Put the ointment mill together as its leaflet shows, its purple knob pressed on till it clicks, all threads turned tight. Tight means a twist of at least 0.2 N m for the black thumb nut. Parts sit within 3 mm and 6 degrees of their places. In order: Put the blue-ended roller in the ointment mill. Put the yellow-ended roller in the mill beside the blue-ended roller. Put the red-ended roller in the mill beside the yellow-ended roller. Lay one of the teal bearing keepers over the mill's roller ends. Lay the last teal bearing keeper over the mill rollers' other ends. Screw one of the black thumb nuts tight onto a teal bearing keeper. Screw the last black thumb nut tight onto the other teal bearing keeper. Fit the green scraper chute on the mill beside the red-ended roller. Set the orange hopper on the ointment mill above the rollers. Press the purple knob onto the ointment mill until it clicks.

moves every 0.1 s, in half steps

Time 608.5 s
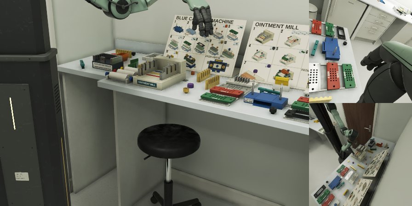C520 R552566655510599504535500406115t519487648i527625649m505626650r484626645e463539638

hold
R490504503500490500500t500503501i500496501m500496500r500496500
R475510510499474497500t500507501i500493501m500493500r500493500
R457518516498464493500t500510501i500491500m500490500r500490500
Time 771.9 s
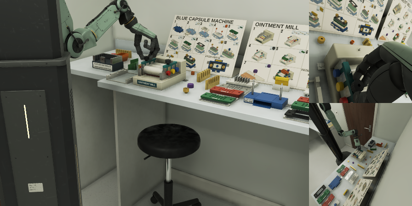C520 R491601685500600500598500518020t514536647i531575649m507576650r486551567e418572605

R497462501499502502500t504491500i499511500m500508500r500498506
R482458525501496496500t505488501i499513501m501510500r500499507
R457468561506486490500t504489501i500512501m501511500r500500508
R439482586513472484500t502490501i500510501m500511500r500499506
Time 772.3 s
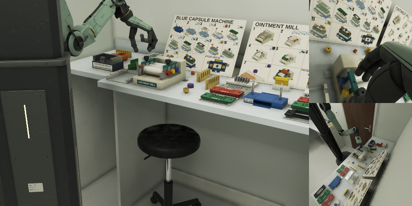C520 R487594691504600503597496523044t518525648i531589650m508587650r486550575e418571609

R431492596521460478500t501490501i500510500m500511500r500499505
R431500596525448480500t501490500i500511500m500510500
R434500594524438483500t500489500i500511500m500510500
R435502597517434485500t500489500i500511500m500510500
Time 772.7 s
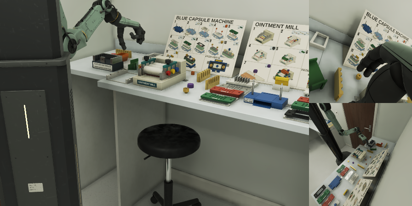C520 R473593713514597521581477554070t519512649i531603650m508601650r486549579e412573606

R436502600508432486500t500489500i500510500m500511500
R438504600494434483500t500489500i500510500m500511500
R442510600480442475500t500489500i500511500m500511500
R452522591470452467500t500489500i500507501m500511500
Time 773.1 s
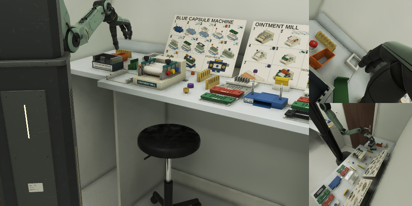C520 R458595737519596520538474589103t519496649i531619650m508617650r486549579e413569615

R465536579465462463500t500490499i500508499m500511500
R482548564465470463500m500507500
R500558545468476466500
R513564528471480470500
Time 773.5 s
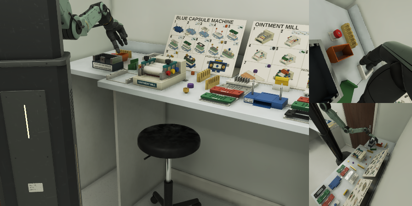C520 R457606749542591502513492599115t519488648i531625649m508625650r486549579e413559632

R520560516478486479500
R523552507488490487500
R517532500494494493500
R507512498
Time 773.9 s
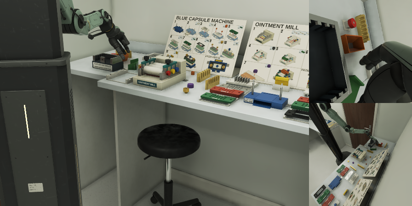C520 R461614751550587497506500600115t519488648i531625649m508625650r486549579e414555639

hold
hold
R501500498
hold
Ri499500500m500499500
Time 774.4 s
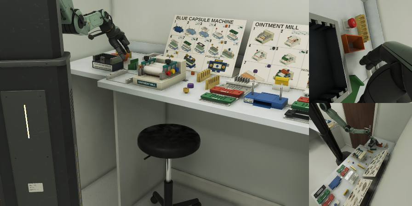C520 R461614750550587497506500600115t519488648i531625649m508625650r486549579e414555638

Ri497500500m499484499
Ri493500500m498452486
Rt500499500i491500499m499435458
Ri492500499m501452448
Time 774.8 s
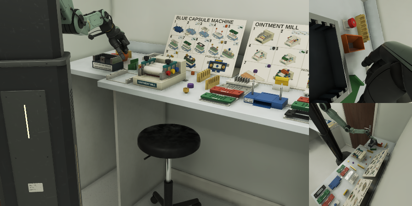C520 R461614750550587497506500600088t519487647i522625649m506563621r486549579e414555638

Rm502478463
hold
Rm500498492
Rm500500494
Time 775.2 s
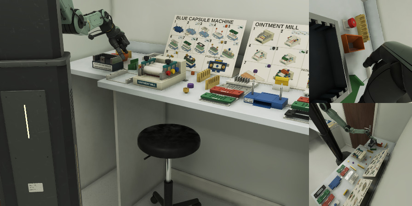C520 R461614750550587497506500600083t519487647i519625648m508552593r486549579e414555638

R502502501t500503501i500497501
R513512499501502509500t501500500i500500501m500500498
R526524499502502516500
R530534499501502513500t500499500
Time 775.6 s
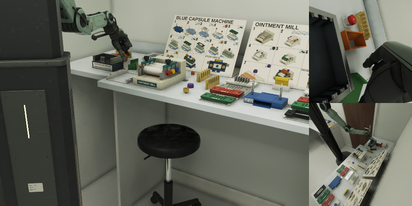C520 R464618750544590497508500600081t520487648i519623649m508553590r486549579e417553639

R527538497501500509500
R520538499500500504500
R515532499501500503500
R508516501
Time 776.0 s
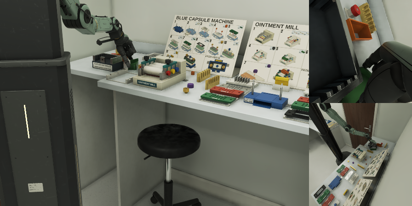C520 R468626750540591497508500600081t519487648i519622649m508553589r486549579e421550642

R501506498
hold
hold
R500500500
hold
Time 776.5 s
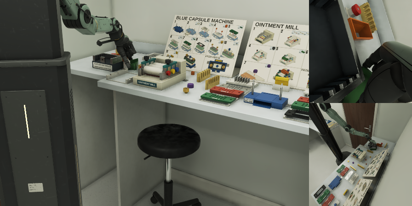C520 R468626750540591497508500600081t519488648i519622649m508553589r486549579e421550642

Rt500505501i500496501
Rt500506501i500495501
Ri500501500
Rt500507503i500498501
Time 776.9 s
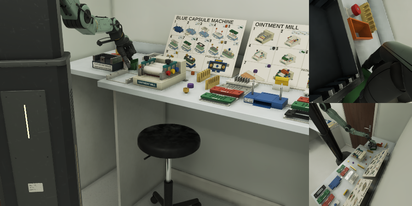C520 R468626750540591497508500600078t519489647i520619650m508553589r486549579e421550642

Ri500497501m500500498r500500498
Ri500494501m500500497r500500497
Rt501505501i500493502m500500497r500500497
Rt500507502i500491502m500500497r500500498
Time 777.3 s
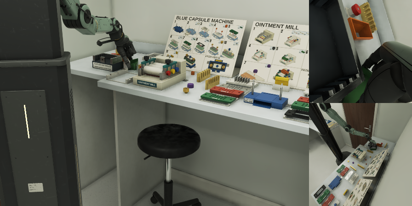C520 R468626750540591497508500600074t520492649i520618650m508553586r486549576e421550642

Rt500509502i500491502m500500497r500500498
Rt499510502i500490502
Rt500511502i501489502m500500498r500501498
R500498500t500512502i501488502
Rt500513503i500487502m500500498r500500498
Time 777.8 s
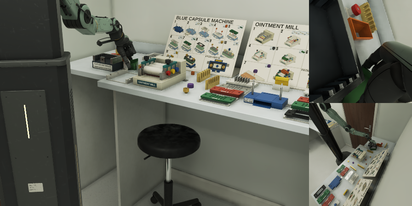C520 R468626750540591497508500600073t520493649i520616651m508553583r486550574e421550642

Rt500515503i500487502r500500499
hold
Rt500518503i501485502m500500499r500501499
R501496498
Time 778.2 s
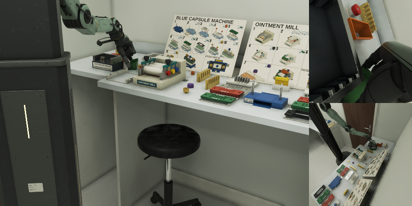C520 R468626750540591497508500600072t520493649i520616651m508553582r486550573e421550642

R501474498t500519503i501482502m500500499r500500499
R501450498t500519503i500481502m500500499r500500499
R501428496505496504500t500521503i500480502m500500498r500500498
R502416490508492507500
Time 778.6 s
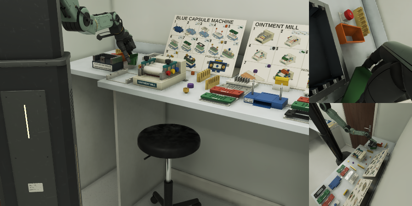C520 R468619750540592498507499600071t520494649i520615651m508553580r486550571e421553638

R507414481512488513500t500523503i501478502
R513416471518482520500
R517422455522478521500t500525503i501476502m500501499r500501499
R523430436522474521500t500526503i501475502m500501498
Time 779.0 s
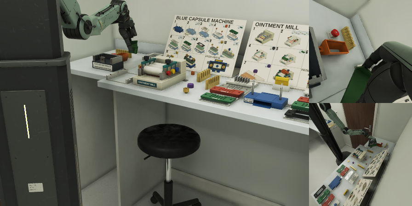C520 R470601745529595513496488599071t520494649i520615651m508553579r486550570e424560628

R527440418519470518500t500527503i501473502r500501499
R530458400509466510500t500528503i501472502r500500499
R532476388498464499500t500529503i501471502m500500499r500500499
R534490384492464493500
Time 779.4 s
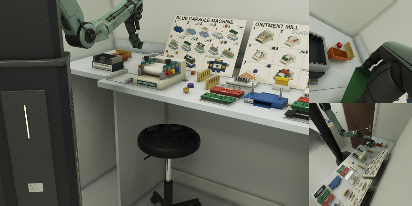C520 R475589723516595528472477593071t520494649i520615651m508554577r486551568e430565615

R535498383489462489500
R533502380485462488500
R533500380485464490500
R533502382485464488500
